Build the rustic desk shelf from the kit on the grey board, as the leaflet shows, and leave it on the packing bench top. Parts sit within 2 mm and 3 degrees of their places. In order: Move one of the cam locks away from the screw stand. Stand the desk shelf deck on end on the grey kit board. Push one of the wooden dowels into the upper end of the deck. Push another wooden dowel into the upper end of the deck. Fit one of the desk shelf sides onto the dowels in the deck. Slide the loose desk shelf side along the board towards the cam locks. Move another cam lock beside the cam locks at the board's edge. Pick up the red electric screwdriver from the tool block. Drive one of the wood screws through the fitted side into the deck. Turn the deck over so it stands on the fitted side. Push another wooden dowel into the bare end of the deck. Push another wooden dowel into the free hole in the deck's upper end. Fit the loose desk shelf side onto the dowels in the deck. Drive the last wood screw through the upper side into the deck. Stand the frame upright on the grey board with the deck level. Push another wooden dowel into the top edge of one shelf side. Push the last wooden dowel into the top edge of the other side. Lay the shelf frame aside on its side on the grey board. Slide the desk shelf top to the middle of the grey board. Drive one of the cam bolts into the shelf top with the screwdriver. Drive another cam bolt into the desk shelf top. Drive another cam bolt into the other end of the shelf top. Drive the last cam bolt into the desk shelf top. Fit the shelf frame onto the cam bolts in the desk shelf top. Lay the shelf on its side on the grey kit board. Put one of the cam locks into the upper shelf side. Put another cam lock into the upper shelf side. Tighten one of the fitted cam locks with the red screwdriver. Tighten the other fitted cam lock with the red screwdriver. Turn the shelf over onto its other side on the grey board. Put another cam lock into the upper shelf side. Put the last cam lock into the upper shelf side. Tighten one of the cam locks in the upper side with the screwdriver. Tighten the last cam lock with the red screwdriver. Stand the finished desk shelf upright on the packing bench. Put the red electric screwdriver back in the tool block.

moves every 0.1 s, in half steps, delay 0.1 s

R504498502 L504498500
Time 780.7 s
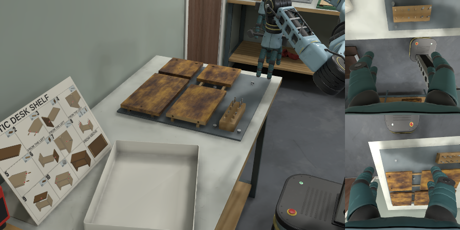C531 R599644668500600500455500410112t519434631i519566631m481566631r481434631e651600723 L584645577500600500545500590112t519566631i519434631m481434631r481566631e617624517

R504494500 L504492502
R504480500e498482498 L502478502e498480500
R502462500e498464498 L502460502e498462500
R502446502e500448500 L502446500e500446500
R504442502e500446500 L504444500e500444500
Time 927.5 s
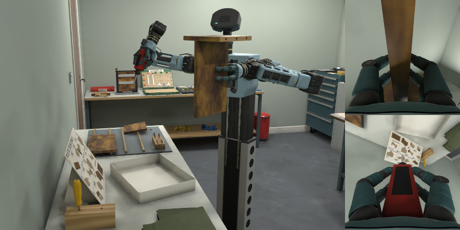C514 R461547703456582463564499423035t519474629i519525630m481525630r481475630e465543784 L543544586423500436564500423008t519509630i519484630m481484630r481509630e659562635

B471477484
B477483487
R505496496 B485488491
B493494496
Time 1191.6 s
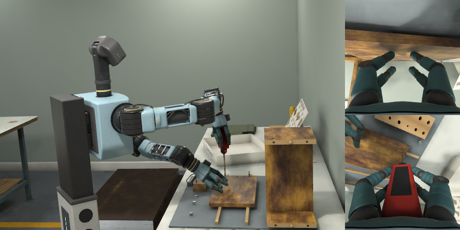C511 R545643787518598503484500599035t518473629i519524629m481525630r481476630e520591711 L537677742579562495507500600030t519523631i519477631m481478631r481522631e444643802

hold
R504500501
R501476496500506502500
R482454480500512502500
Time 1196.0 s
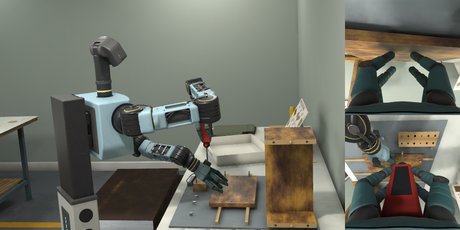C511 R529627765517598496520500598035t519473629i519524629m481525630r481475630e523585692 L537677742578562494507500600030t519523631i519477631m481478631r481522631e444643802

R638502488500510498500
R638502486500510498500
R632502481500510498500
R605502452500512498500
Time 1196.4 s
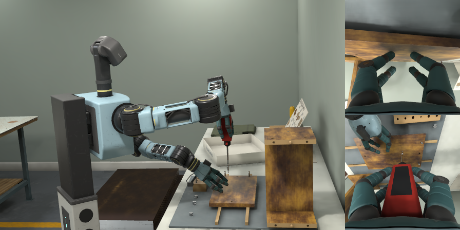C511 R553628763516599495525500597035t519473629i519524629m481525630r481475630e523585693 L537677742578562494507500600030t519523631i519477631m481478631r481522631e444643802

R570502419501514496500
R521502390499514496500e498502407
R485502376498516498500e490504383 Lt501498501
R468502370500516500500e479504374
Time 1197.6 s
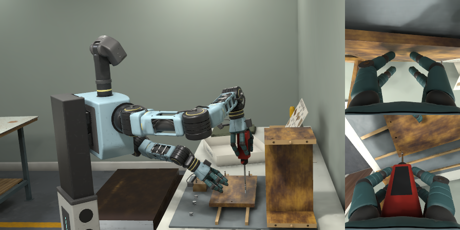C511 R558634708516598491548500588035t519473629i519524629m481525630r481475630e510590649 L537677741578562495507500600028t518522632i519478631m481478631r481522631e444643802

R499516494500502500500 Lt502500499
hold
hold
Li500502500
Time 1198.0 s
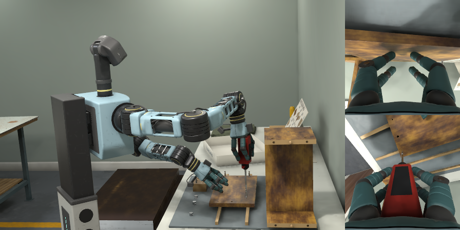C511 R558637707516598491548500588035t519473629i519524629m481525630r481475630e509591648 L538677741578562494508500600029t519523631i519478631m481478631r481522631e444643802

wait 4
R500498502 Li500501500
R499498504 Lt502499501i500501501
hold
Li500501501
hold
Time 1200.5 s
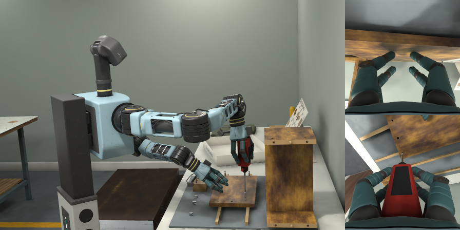C511 R557640708515598491548501588035t519473629i519524629m481525630r481475630e510591648 L537677742578562494508500600029t519522631i519478631m481478631r481522631e444643802

R500506502 Li500498501
hold
hold
hold
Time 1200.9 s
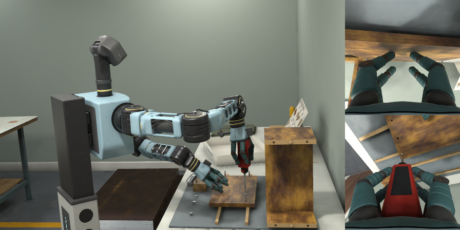C511 R557641708515598491548501588035t519473629i519524629m481525630r481475630e510592648 L537677742578562494507500600029t519522631i519477631m481478631r481522631e444643802

R500502500 Lt502502500
R500508500
R500514500 Lt502503500
R500518500 Li500497501
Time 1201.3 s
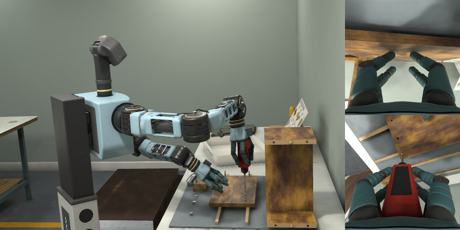C511 R557641708515598491548500588035t519474629i519524629m481525630r481475630e510592648 L537677741578562494508500600029t519523631i519478631m481478631r481522631e444643802

R500522500
Lt501502501
R502524498
R503526497
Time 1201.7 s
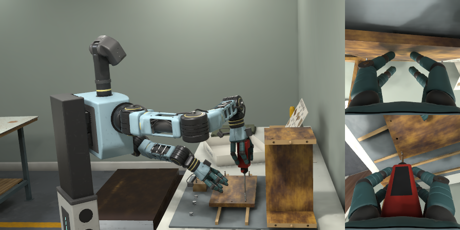C511 R557641708516598492548499588035t519474629i519525629m481525630r481476630e509592648 L537677742579562494507500600029t519523631i519477631m481478631r481522631e444643802

Lt501503501
hold
R501528496
hold
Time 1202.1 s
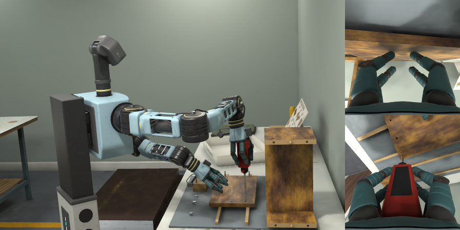C511 R557641708517598492548499588035t519474629i519525629m481525630r481476630e509592647 L537677742579562494507500600029t519522631i519477631m481478631r481522631e444643802

R503528497497502503500
Lt502504501
hold
hold
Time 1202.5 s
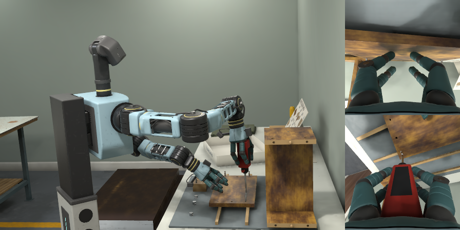C511 R557641708517598492548499588035t519474629i519525629m481525630r481476630e510592648 L537677742579561494507500600029t519523631i519477631m481478631r481522631e444643802

hold
hold
Lt501504501i500497501
R500530498 Lt501504501
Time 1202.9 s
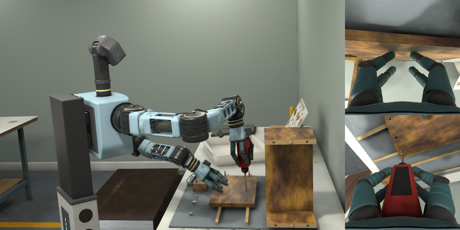C511 R557641708518598491549499587035t519474629i519525629m481525630r481476630e510592648 L537677742579561494507500600029t519523631i519477631m481478631r481522631e444643802

Lt501504502
hold
hold
Li500497501
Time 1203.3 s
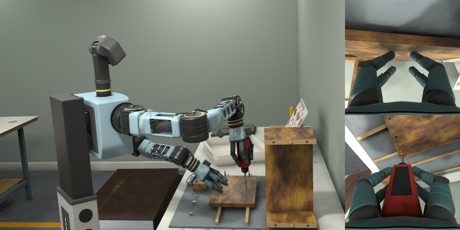C511 R557641708518598491549499587035t519474629i519525629m481525630r481476630e510592648 L537677742579562494507500600030t518523632i519477631m481478631r481522631e444643802

hold
hold
R501514496
R501502496 Lt502504500
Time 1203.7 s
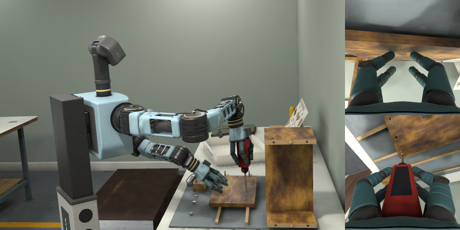C511 R557641708518598491549499587035t519474629i519525629m481525630r481476630e509592648 L537677742579562494507500600030t518523632i519477631m481478631r481522631e444643802

R503500497
hold
hold
hold
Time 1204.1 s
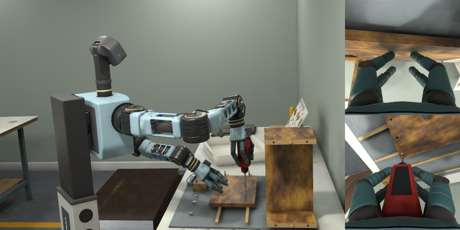C511 R558641707516598491549500587035t519474629i519525629m481525630r481476630e510592648 L537677741578562494507500600031t519524631i519477631m481478631r481522631e444643802

hold
R497498503
hold
hold
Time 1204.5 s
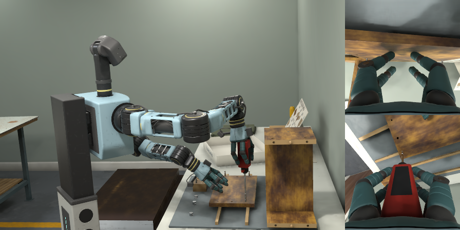C511 R557641708515598491549500587035t519474629i519525629m481525630r481476630e510592648 L537677741578562494507500600031t519524631i519477631m481478631r481522631e444643802

hold
Lt502503501
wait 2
R500502502
R500508502 Li500498502
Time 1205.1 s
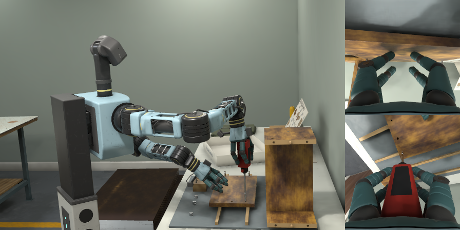C511 R557641708515598491549500587035t519474629i519525629m481525630r481476630e510592648 L537677741578562494507500600031t519523631i519477631m481478631r481522631e444643802

R500514502
R500518502
R500522500
R500524498
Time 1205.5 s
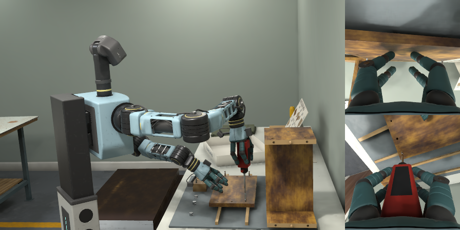C511 R557641708516598492549500587035t519474629i519525629m481525630r481476630e510592648 L537677741578562494508500600031t519524631i519477632m481478631r481522631e444643802

R503526497 Lt502502501i500498501
hold
R505528497 Lt501502501
Li500498500
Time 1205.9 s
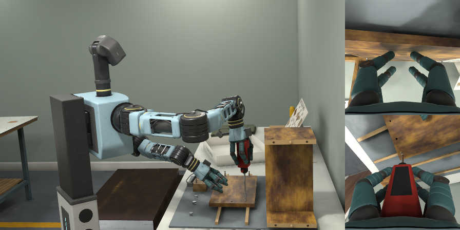C511 R557641708517598492549499587035t519474629i519525629m481525630r481476630e510592648 L537677742579562494507500600031t519523631i519476632m481478631r481522631e444643802

hold
R503530497 Li500499500
hold
hold
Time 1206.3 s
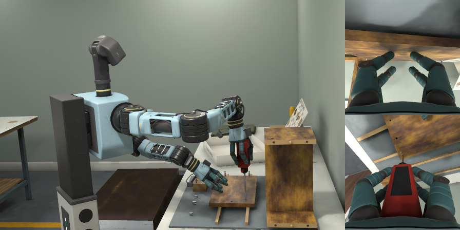C511 R557641708517598492548499588035t519474629i519525629m481525630r481476630e510592648 L537677742579562494507500600031t519523631i519476632m481478631r481522631e444643802

Lt501503500
hold
Li500500499
hold
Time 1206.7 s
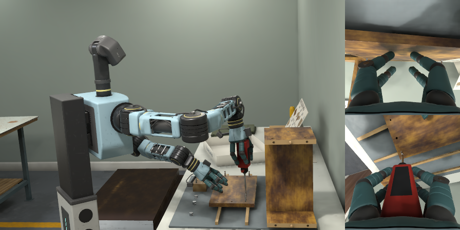C511 R557641708517598492548499587035t519474629i519525629m481525630r481476630e509592648 L537677742579562494507501600031t519523631i519476631m481478631r481522631e444643802

hold
Li500500501
hold
Li500501501
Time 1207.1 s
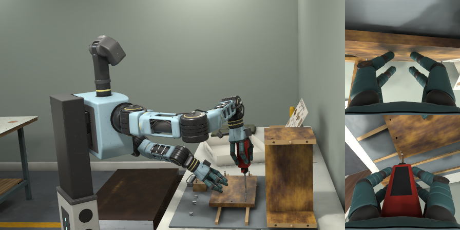C511 R557641708517598492548499587035t519474629i519525629m481525630r481476630e509592648 L537677742579562494507500600031t518523631i519476631m481478631r481522631e444643802

Lt502502501
hold
hold
hold
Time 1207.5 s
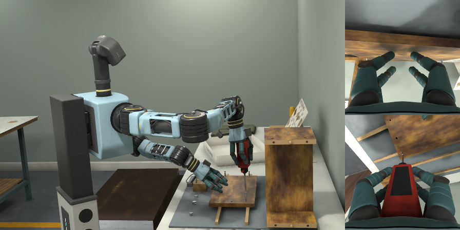C511 R557641708517598492548499587035t519474629i519525629m481525630r481476630e509592648 L537677741579562494507500600031t518523631i519476631m481478631r481522631e444643802

R502514498
R502502498
R502500498
hold
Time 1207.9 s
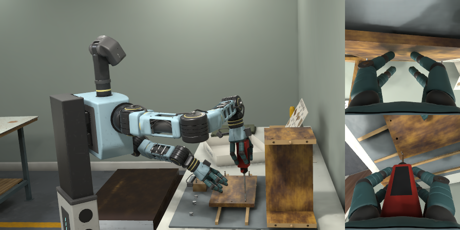C511 R557641708516598492548500587035t519474629i519525629m481525630r481476630e510592648 L537677741578562494507500600031t519524631i519477631m481478631r481522631e444643802

Lt502501501i500501501
hold
hold
hold
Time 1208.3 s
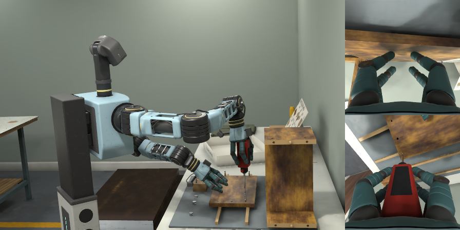C511 R557641708515598491549500587035t519474629i519525629m481525630r481476630e510592648 L537677741578562494507500600031t519524631i519477631m481478631r481522631e444643802

R502502500
R504502499
hold
Li500501500
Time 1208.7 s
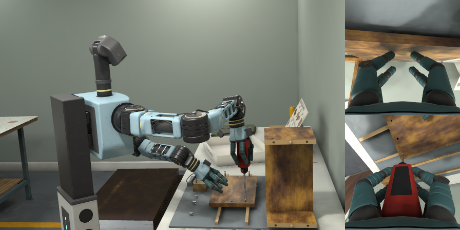C511 R557641708515598491549500587035t519474629i519525629m481525630r481476630e510592648 L537677741578562494507500600031t519524631i519477631m481478631r481522631e444643802

Lt501500500
hold
hold
R500504502
R500510502
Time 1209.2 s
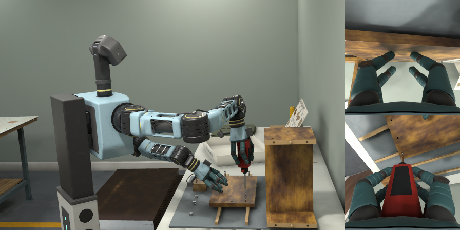C511 R557641708515598491549500587035t519474629i519525629m481525630r481476630e510592648 L537677741578562494507500600031t519523631i519477631m481478631r481522631e444643802

R500516500
R502520500
R502524498
R502524498 Li500502500
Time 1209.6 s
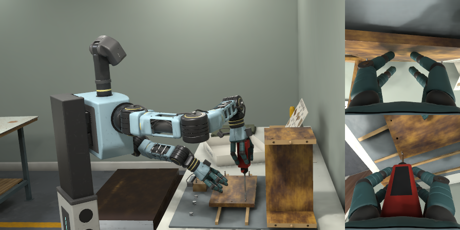C511 R557641708516598492549499587035t519474629i519525629m481525630r481476630e510592648 L537677742578562494507500600031t518523631i519476631m481478631r481522631e444643802

R502526498
R503526497
R502528498 Lt502500500i500503500
hold
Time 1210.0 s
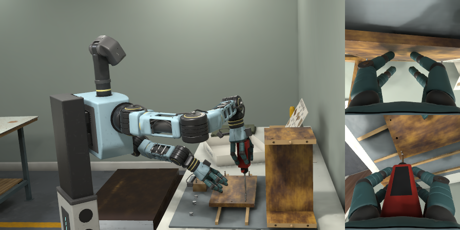C511 R557641708517598492548499587035t519474629i519525629m481525630r481476630e509592647 L537677742578562494507500600031t518523631i519476631m481478631r481522631e444643802

hold
hold
R503528497
hold
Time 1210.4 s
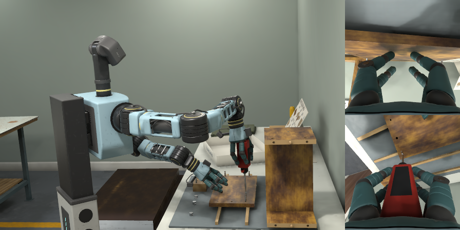C511 R557641708517598491548499587035t519474629i519525629m481525630r481476630e510592648 L537677742579562494507500600031t519523631i519476631m481478631r481522631e444643802

R503528497
hold
Li500503500
hold
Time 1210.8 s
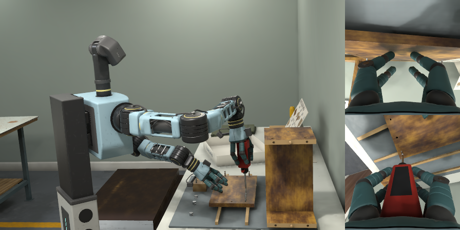C511 R557641708517598492548499587035t519473629i519524629m481525630r481476630e509592647 L537677742579562494507500600031t519523631i519476631m481478631r481522631e444643802

Li500504500
hold
hold
hold
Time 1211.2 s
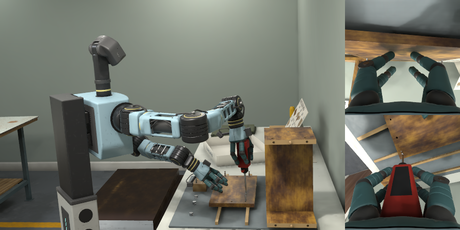C511 R557641708517598492549499587035t519474629i519525629m481525630r481476630e509592647 L537677742579562494507500600031t519523631i519476631m481478631r481522631e444643802

hold
R505518497
R505504495
R505502497
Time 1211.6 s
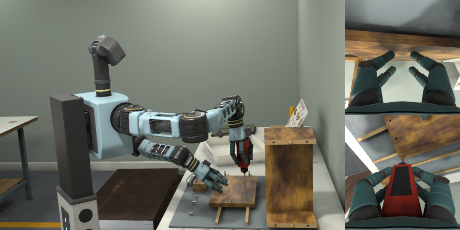C511 R557641708517598492549499587035t519474629i519525629m481525630r481476630e509592647 L537677742579562494507500600031t519523631i519476631m481478631r481522631e444643802

hold
Lt501499501i500504500
hold
hold
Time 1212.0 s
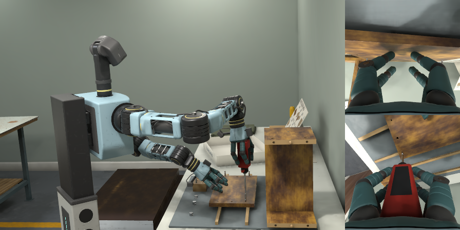C511 R557641708515598491549500587035t519474629i519525629m481525630r481476630e510592648 L537677741578562494507500600031t519524631i519477631m481478631r481522631e444643802

hold
R500500498 Lt501499500
hold
R501500496
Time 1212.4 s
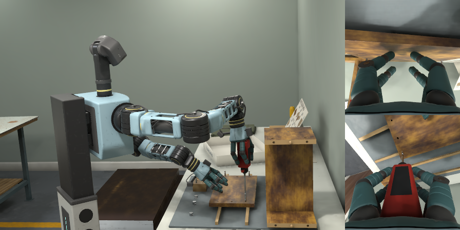C511 R557641707515598491549500587035t519474629i519525629m481525630r481476630e509592648 L537677742578562494507500600031t519523631i519477631m481478631r481522631e444643802

R500500498
Li500505499
hold
hold
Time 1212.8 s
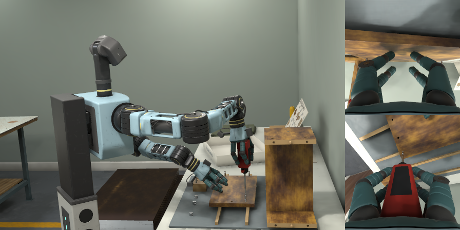C511 R557641707515598491549500587035t519474629i519525629m481525630r481476630e509592647 L537677741578562494507500600031t519523631i519477631m481478631r481522631e444643802

hold
R500500502
hold
Lt501498500
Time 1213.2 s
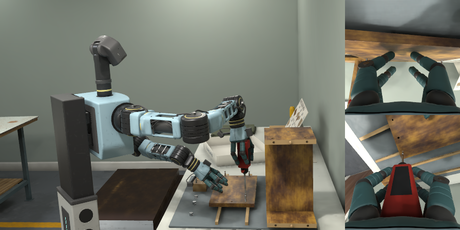C511 R557641707515598491549500587035t519474629i519525629m481525630r481476630e509592647 L537677741578562495507500600031t519523631i519477631m481478631r481522631e444643802

hold
hold
R499500504
hold
hold
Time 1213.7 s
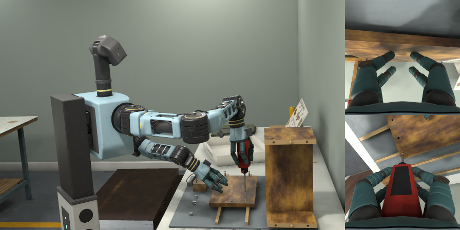C511 R557641707515598491549500587035t519474629i519525629m481525630r481476630e509592647 L537677741578562495507500600031t519523631i519477631m481478631r481522631e444643802

hold
hold
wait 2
R502504502
R502510502
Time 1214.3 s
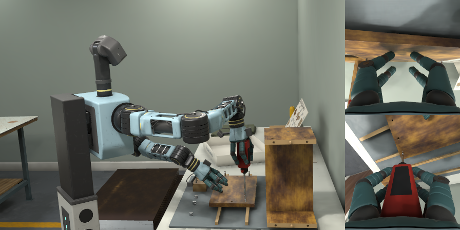C511 R557641707515598491549500587035t519474629i519525629m481525630r481476630e509592647 L537677741578562495507500600031t519523631i519477631m481478631r481522631e444643802

R502514502
R500516500 Li500506499
hold
Lt501498500
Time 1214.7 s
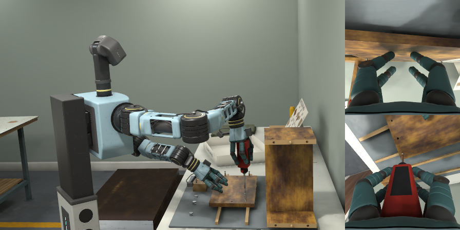C511 R557641707516598491549500587035t519474629i519525629m481525630r481476630e509592647 L537677742578562494507500600031t519523631i519477631m481478631r481522631e444643802

R504518501
hold
hold
hold
